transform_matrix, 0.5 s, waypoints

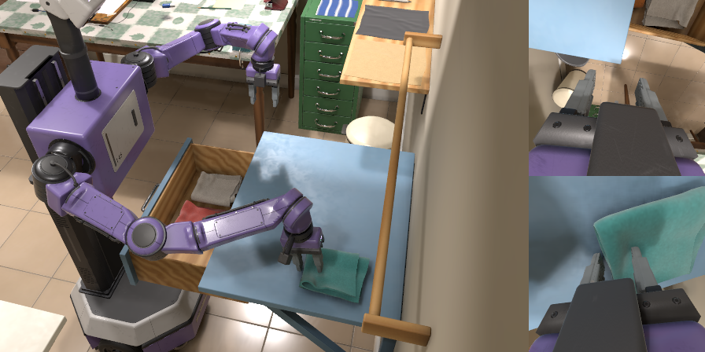R 698 -204 801, 22 0 -98, 98 -1 22, 43. L 459 289 931, 0 0 -100, -100 2 0, 61. Base. Camera 808 -971 1865, -20 69 -70, 97 25 -3
right matrix: 0.010 0.976 0.219 0.698 1.000 -0.010 -0.003 -0.204 -0.001 0.219 -0.976 0.801; gripper: 0.043
left matrix: -0.015 -1.000 0.002 0.459 -1.000 0.015 0.001 0.289 -0.001 -0.002 -1.000 0.931; gripper: 0.061
base: 0.000 0.000 0.000

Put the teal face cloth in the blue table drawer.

right matrix: 0.010 0.951 0.308 0.705 1.000 -0.009 -0.003 -0.205 0.000 0.308 -0.951 0.799; gripper: 0.031
left matrix: -0.015 -1.000 -0.001 0.459 -1.000 0.015 0.002 0.288 -0.002 0.001 -1.000 0.932
